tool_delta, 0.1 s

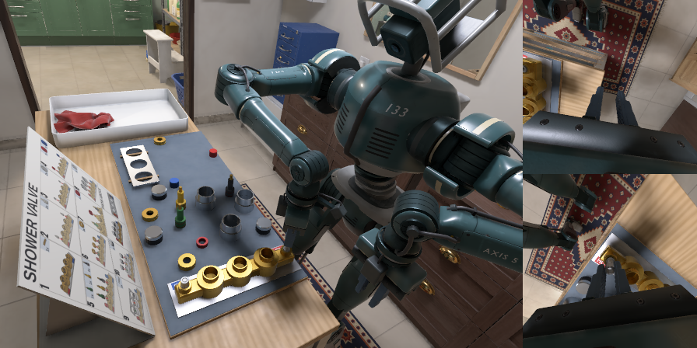R 142 555 504, 0 100 0, -19 0 -98, 16. L 274 505 339, 0 100 0, 54 0 -84, 24. Base. Camera 649, 8 59 80, 99 -13 0

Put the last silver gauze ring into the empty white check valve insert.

R500501504500500500493 B500500500
